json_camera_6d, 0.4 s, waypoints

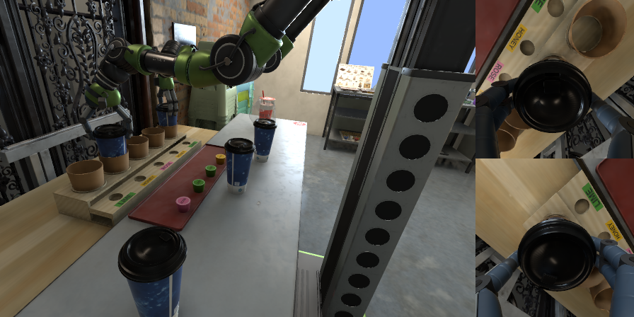R -302 -207 1035, -7 90 43, 63 37 -68, 83, tips 0 -49 145, 12 50 146, -12 51 146. L -392 -74 744, -7 90 43, -94 8 -33, 82, tips 0 49 145, 12 -51 146, -12 -50 146. Base. Camera 438, 7 -90 -43
{"right": {"position": [-0.302, -0.207, 1.035], "rotation": [0.770, -0.226, 0.596, 0.634, 0.375, -0.677], "gripper": 0.083, "thumb": [0.000, -0.049, 0.145], "index": [0.012, 0.050, 0.146], "middle": [-0.012, 0.051, 0.146]}, "left": {"position": [-0.392, -0.074, 0.744], "rotation": [0.332, 0.426, -0.842, -0.941, 0.085, -0.328], "gripper": 0.082, "thumb": [0.000, 0.049, 0.145], "index": [0.012, -0.051, 0.146], "middle": [-0.012, -0.050, 0.146]}, "base": [0.000, 0.000, 0.000]}

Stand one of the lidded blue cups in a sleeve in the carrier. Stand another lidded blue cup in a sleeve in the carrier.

{"right": {"position": [-0.304, -0.178, 1.049], "rotation": [0.770, -0.224, 0.598, 0.634, 0.377, -0.675], "gripper": 0.068, "thumb": [0.000, -0.031, 0.144], "index": [0.012, 0.036, 0.146], "middle": [-0.012, 0.036, 0.146]}, "left": {"position": [-0.393, -0.045, 0.756], "rotation": [0.332, 0.429, -0.840, -0.940, 0.083, -0.330], "gripper": 0.067, "thumb": [0.000, 0.031, 0.144], "index": [0.012, -0.036, 0.146], "middle": [-0.012, -0.035, 0.146]}, "base": [0.000, 0.000, 0.000]}
